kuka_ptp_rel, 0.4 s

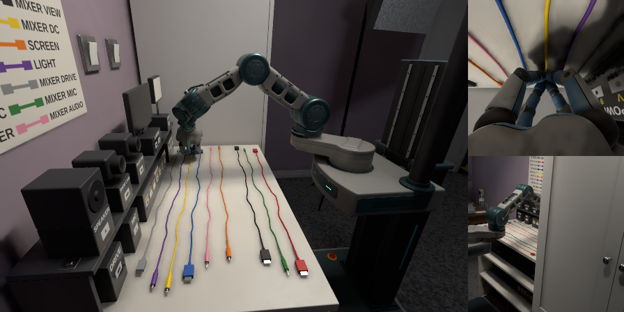R joints 39 -42 49 81 48 42 13, 635 -280 26, -1 -56 -83, 70 -60 39, 1, tips 0 -12 158, 12 0 159, 0 9 158, -9 0 158. Torso joints 543. Base. Camera 553 721 430, -10 -91 -40, -99 10 1

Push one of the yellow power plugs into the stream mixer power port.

PTP_REL {A1 0.71, A2 -1.31, A3 -1.96, A4 -1.76, A5 2.93, A6 2.68, A7 -3.57}
GRIP(0.0)
